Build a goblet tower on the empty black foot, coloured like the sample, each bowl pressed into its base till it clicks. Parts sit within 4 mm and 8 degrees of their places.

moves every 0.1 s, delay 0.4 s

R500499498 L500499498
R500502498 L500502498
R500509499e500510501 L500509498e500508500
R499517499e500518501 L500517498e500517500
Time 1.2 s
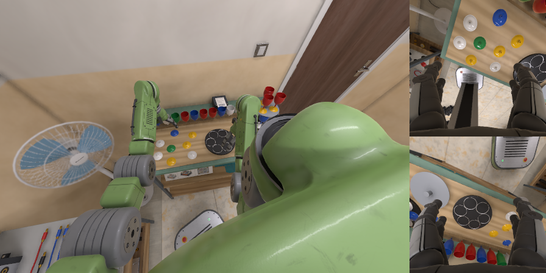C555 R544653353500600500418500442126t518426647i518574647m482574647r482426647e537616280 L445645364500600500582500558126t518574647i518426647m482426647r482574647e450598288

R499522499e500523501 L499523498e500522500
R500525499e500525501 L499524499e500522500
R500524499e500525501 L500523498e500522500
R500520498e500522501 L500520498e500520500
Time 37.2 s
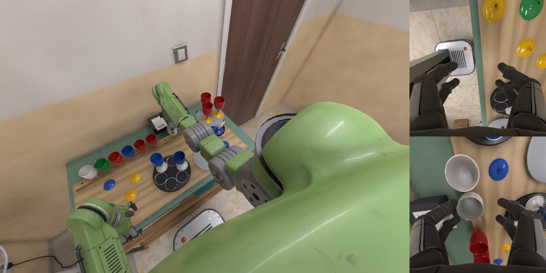C555 R450663388501600499548498412073t518456647i518544647m482544647r482456647e496601326 L428663259500600500453500588073t518544647i518456646m482455647r482544646e468617194

hold
hold
hold
hold
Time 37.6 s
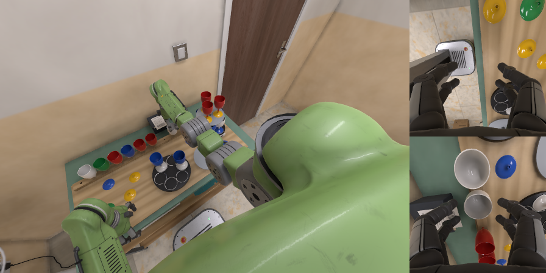C555 R449662389500600500547500412073t518456647i518544647m482544647r482456647e495599327 L428661258500600500453500588073t518544647i518456646m482455647r482544646e467618195

R501505500t500503500i500497500m500497500r500502500
R501511500t500505500i500495500m500495500r500504500
R501514499t500505500r500504500
R501513499t500505500i500495500m500495500r500505500
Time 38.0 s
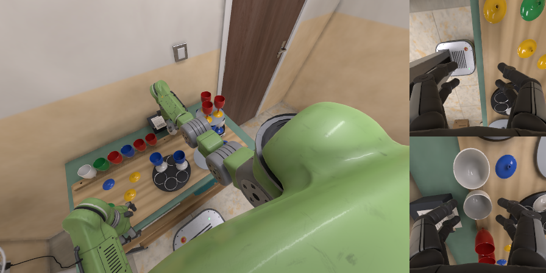C555 R449662389500600500547500412073t518456647i518544647m482544647r482456647e495599327 L428661258500600500453500588073t518544647i518456646m482455647r482544646e467618195

R501510499t500505500i500495500m500495500r500505500
R500505499t500505500i500495500m500495500r500505500
Rt500505500i500495500m500495500r500505500
R501499499501500500500t500505500i500495500m500495500r500505500
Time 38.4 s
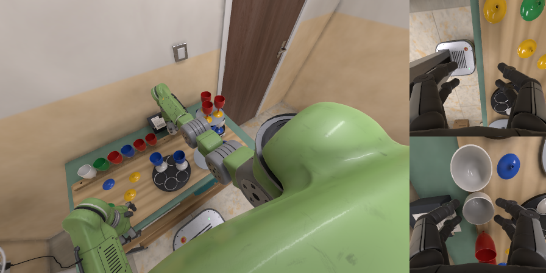C555 R449667389500600500547500412064t518460647i518540647m482540647r482459647e495600327 L428661258500600500453500588073t518544647i518456646m482455647r482544646e467618195

Rt500505500i500495500m500495500r500506500
Rt500502500i500495500m500499500r500506500
Rt500500499i500499500r500506500
Rt500506498i500492498m500491498r500508498
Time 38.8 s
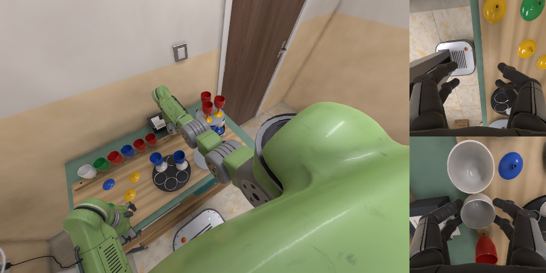C555 R449669390500600500547500412051t518467647i518534647m482534647r482465647e495601327 L428661258500600500453500588073t518544647i518456646m482455647r482544646e467618195

R501495499t500512497i500483496m500482496r500515496
R501486499t500517496i500476493m500476493r500523493
R501478497
R503474495500501500500i500479494m500479494r500522493
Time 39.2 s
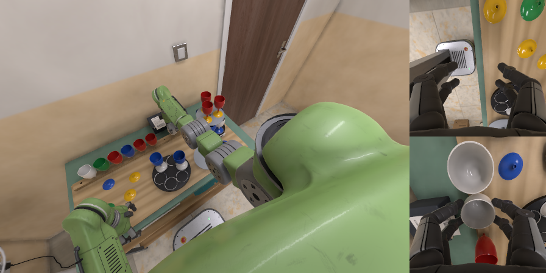C555 R449669390500600500547500412049t518468647i518533647m482534647r482468647e495602327 L428661258500600500453500588073t518544647i518456646m482455647r482544646e467618195

R510478489500504500500m500480495
R521488478500508500500
R532496469499512500500t500513496
R540498466499514500500
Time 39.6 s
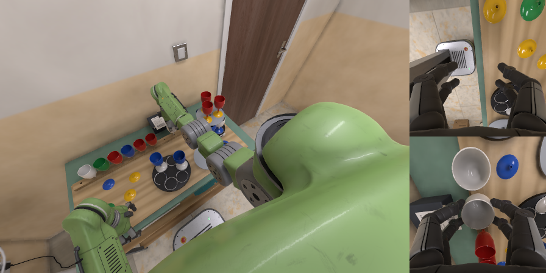C555 R449663389500600501547501412042t518471646i518530646m482530646r482471646e495601326 L428661258500600500453500588073t518544647i518456646m482455647r482544646e467618194

R545499468499515500500
R548499471499515499500
R550499475499515499500
R552500479499515499500
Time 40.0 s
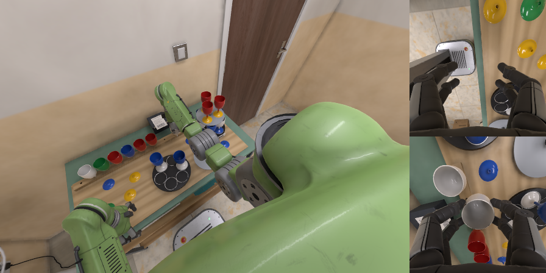C555 R462658377499600501532501405042t519472646i518530646m482530646r482471646e506610314 L428661258500600500453500588073t518544647i518456646m482455647r482544646e467618195

R553500485499516499500
R555499489499516499500
R556499493499515499500
R556499498499515499500
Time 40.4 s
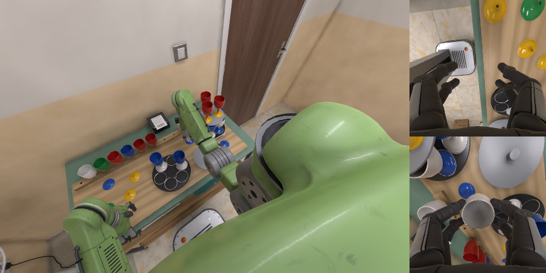C555 R483657367499600502510502401041t519472646i518530646m482530646r482471646e519616301 L428661259500600500453500588073t518544647i518456646m482455647r482544646e467618195

R556499503499515499500
R556499508499515499500
R553498512499515499500
R549499516500514499500
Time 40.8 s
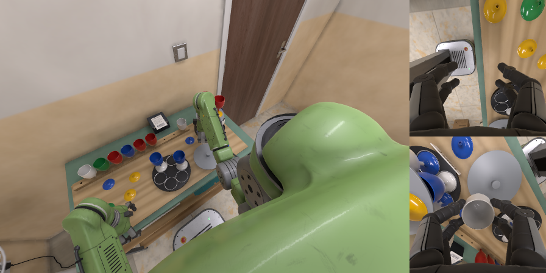C555 R503657364499600501490501401041t519472646i518530646m482530646r482471646e527618295 L428661259500600500453500588073t518544647i518456646m482455647r482544646e467618195

R538503515500511499500
R523509509500507499500
R511512504500504499500
R504510501
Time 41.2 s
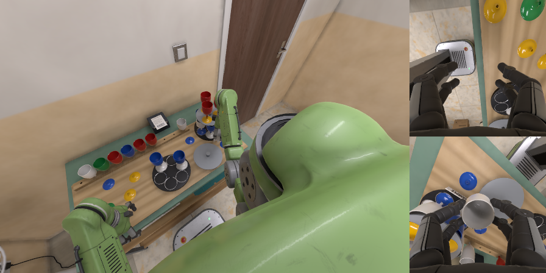C555 R526656368499600500468500405041t519472646i518530646m482530646r482471646e533617295 L428661259500600500453500588073t518544647i518456646m482455647r482544646e467618195

R501506499
hold
hold
hold
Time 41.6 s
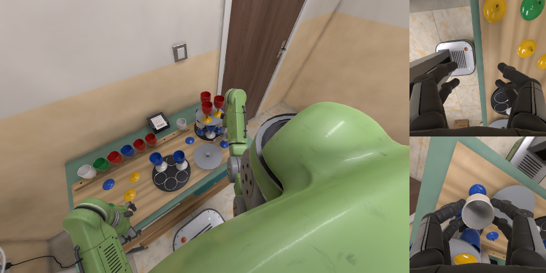C555 R535661372499600500459500409041t519472646i518530646m482530646r482471646e535619298 L428661259500600500453500588073t518544647i518456646m482455647r482544646e467618195

hold
R499501500500500499500
R499504500500500498500
R499504499
R500504499
R500505499
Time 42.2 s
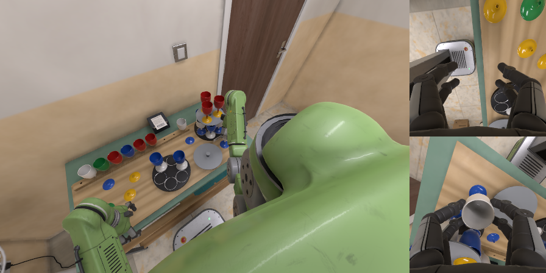C555 R535661372500600500459500409041t519472646i518530646m482530646r482471646e535619298 L428661259500600500453500588073t518544647i518456646m482455647r482544646e467618195

R500505499
R500503499
hold
hold
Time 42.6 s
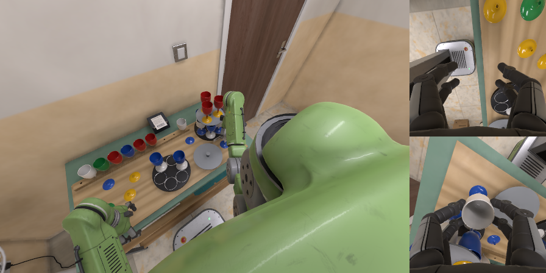C555 R535664373502600500459501409041t519472646i518530646m482530646r482471646e535621298 L428661259500600500453500588073t518544647i518456646m482455647r482544646e467618195

R500506499
R500511499
R501515499r500519495
R501518499
R501518499
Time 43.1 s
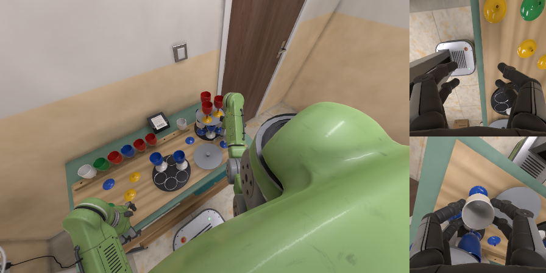C555 R535665373502600500459501409041t519472646i518530646m482530646r482471646e535621298 L428661259500600500453500588073t518544647i518456646m482455647r482544646e467618195

R501517499
hold
hold
R501508498
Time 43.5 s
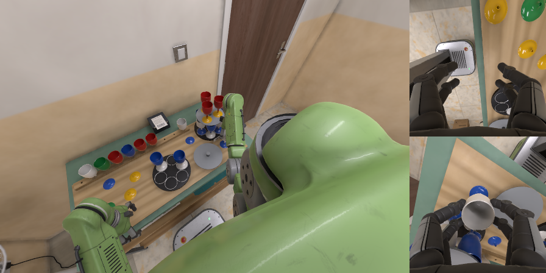C555 R535666374502600501459502409041t519473645i518529645m482530645r482472645e535622300 L428661259500600500453500588073t518544647i518456646m482455647r482544646e467619197

R500499498
R498490498499499501500
R493480496500498502500
R480470489500496501500e496481494 Le500500500
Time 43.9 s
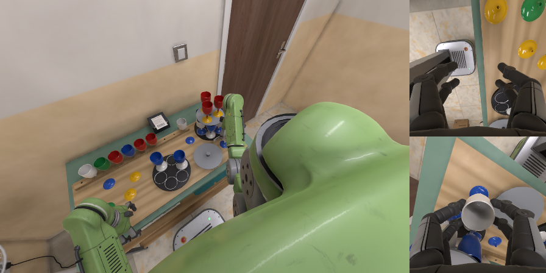C555 R535666374502600501459502409040t519473645i518529645m482529645r482472645e535622299 L428661259500600500453500588073t518544647i518456646m482455647r482544646e467619197

R465468482500494500500
R454479482500493500500
R449493485500492500500
R447500489499492501500
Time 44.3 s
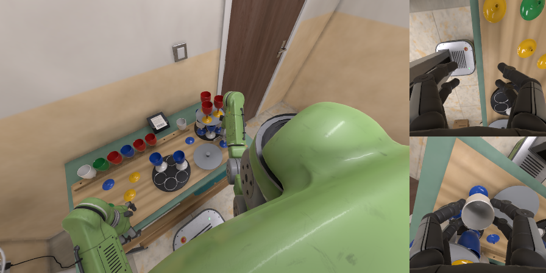C555 R533660371500600500460500408041t519472646i518529645m482529646r482471646e534618296 L428661258500600500453500588073t518544647i518456646m482455647r482544646e466619194

R447502492499491501500
R447502492500491501500
R447502491500492501500
R447502491500492501500
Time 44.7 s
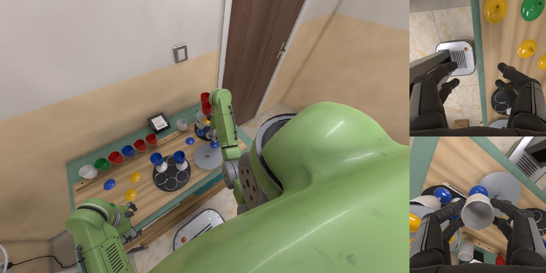C555 R516654366501600501470501405041t519472646i518529645m482529646r482471646e531616294 L428663259500600500453500588073t518544647i518456646m482455647r482544646e467620196

R446502491500491501500
R446502490500491501500
R447501489500491501500
R449500485500492501500
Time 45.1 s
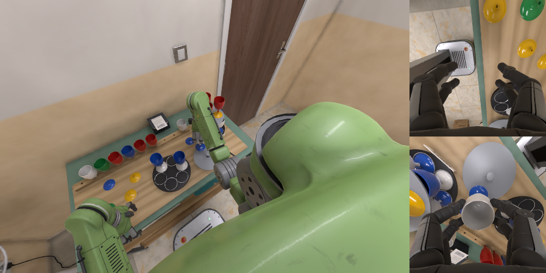C555 R489655361500600500484500401041t519472646i518529645m482529646r482471646e521617296 L428663259500600500453500588073t518544647i518456646m482455647r482544646e467620195

R453498479500492501500
R465495470500492501500
R478493465501493501500
R491496472501495501500
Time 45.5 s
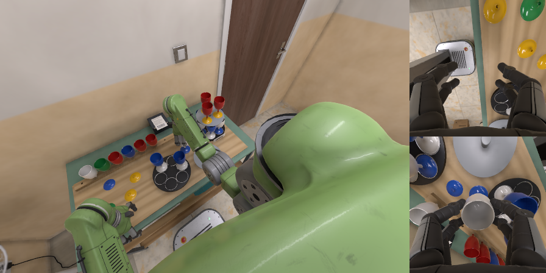C555 R469656357501600500496500400041t519472646i518529645m482529646r482471646e514617300 L428663259500600500453500588073t518544647i518456646m482455647r482544646e467620195

R500501484500497501500
R503505494
R502506499
R501504501499500500500
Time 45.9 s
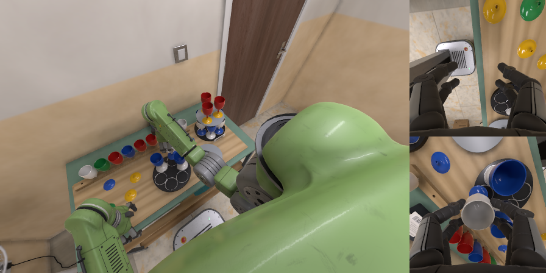C555 R452655344500600501508501400041t519472646i518529645m482529646r482471646e508616295 L428663259500600500453500588073t518544647i518456646m482455647r482544646e467620195

hold
R500499499
hold
hold
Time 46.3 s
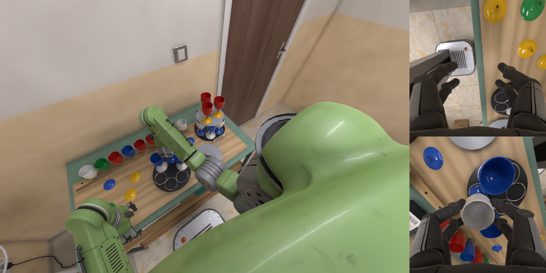C555 R452657341500600501510501400041t519472646i518529645m482529646r482471646e509618294 L428663259500600500453500588073t518544647i518456646m482455647r482544646e467620195

hold
hold
R501505500501500500500
R502510499
